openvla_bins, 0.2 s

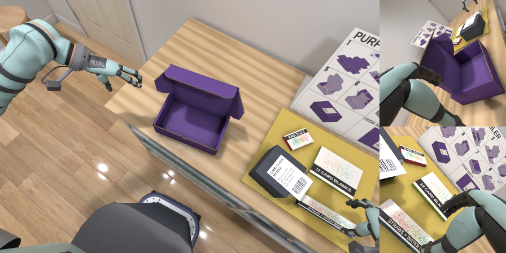R 426 243 485, -1 38 92, 53 -78 33, 61, tips 12 2 105, 18 76 106, 4 76 105. L -192 -118 529, 20 36 91, -98 13 16, 81, tips 13 8 104, 18 -85 106, 4 -87 105. Base. Camera 1440, 1 -38 -93

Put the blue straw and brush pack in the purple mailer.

128 137 151 128 128 128 181 129 131 128 128 127 128 128 129 128 128 128 128 128 128 128 255 128 128 128 128 128 128 128 128 128 128 128 128
